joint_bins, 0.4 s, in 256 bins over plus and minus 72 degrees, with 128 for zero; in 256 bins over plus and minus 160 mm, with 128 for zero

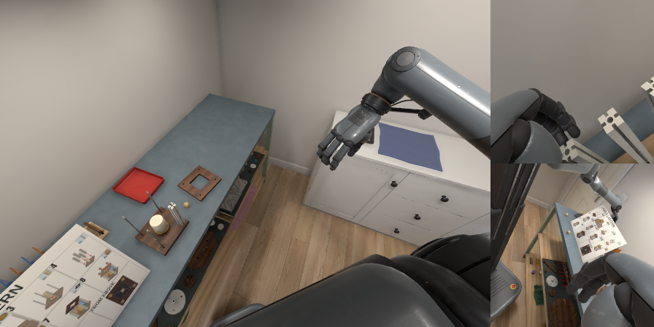R joints -17 81 27 113 124 -98 -78, 370 -401 405, -1 0 -100, -17 99 0, 64, tips 17 6 124, 27 87 125, 6 87 125, -16 87 121. L joints -11 43 27 71 35 -49 14, 352 757 151, -1 0 -100, -69 -72 1, 39, tips 17 -19 123, 26 -74 124, 6 -74 124, -15 -75 121. Torso joints 902. Base. Camera 123 -27 803, 61 -23 -76, -35 -94 0

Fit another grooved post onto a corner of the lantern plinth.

128 128 128 128 128 128 128 170 128 128 128 128 128 128 128 128 128 128 128 128 128 128 128 128 128 128 128 49 128 123 127 128 133 127 128 132 127 129 136 128 128 128 128 128
